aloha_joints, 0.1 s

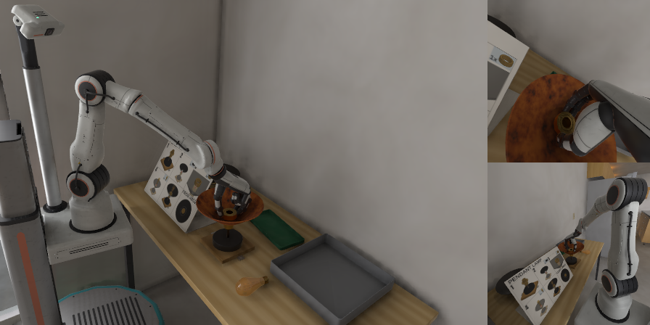R joints 39 4 117 26 42 -76, 519 -257 168, -5 -1 -100, 100 0 -5, 49, tips 20 30 176, 34 100 178, 8 100 178, -14 61 80, -31 60 72. Torso joints 458. Camera -58 -1252 905, 48 77 -42, 86 -50 8
[0.686, 0.077, 2.047, 0.452, 0.732, -1.334, 0.36, 0.020, 0.030, 0.176, 0.034, 0.100, 0.178, 0.008, 0.100, 0.178, -0.014, 0.061, 0.080, -0.031, 0.060, 0.072, 0.458]

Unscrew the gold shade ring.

[0.725, 0.151, 1.954, 0.438, 0.954, -1.674, 0.25, 0.022, 0.053, 0.171, 0.032, 0.082, 0.174, 0.008, 0.087, 0.174, -0.015, 0.061, 0.079, -0.031, 0.060, 0.072, 0.458]
